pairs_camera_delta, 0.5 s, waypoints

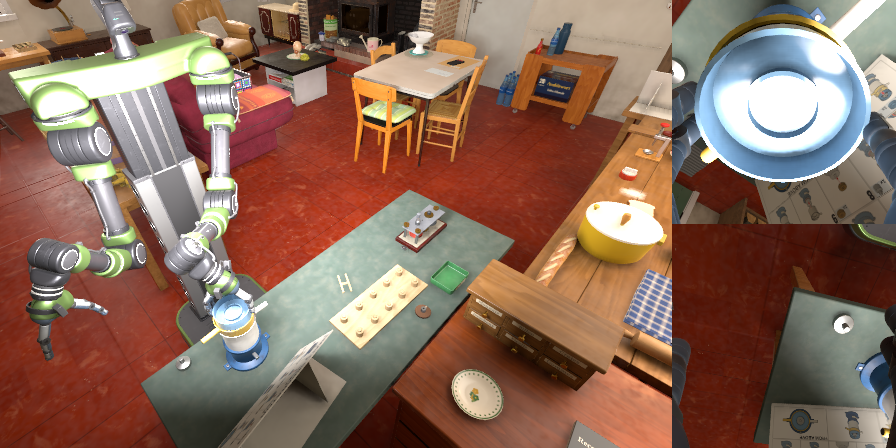R -694 286 933, 3 75 66, 44 -61 67, 126, tips 0 -75 145, 12 74 147, -12 74 146. L -310 251 1039, 3 75 66, 100 1 -6, 104, tips 0 61 146, 12 -60 147, -12 -60 147. Base. Camera 1875, -3 -75 -66

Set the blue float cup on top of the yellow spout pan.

R: position x=+0 y=+0 z=+0 grip=-1 thumb thumb_x=+0 thumb_y=+0 thumb_z=+0 index index_x=+0 index_y=+0 index_z=+0 middle middle_x=+0 middle_y=+0 middle_z=+0 | L: position x=+1 y=+2 z=+2 rotation rx=+0.1 ry=-0.5 rz=+0.5 grip=-15 thumb thumb_x=+0 thumb_y=-7 thumb_z=+1 index index_x=+0 index_y=+7 index_z=+1 middle middle_x=+0 middle_y=+5 middle_z=+1 | base forward=+0 left=+0 turn_left=+0.0
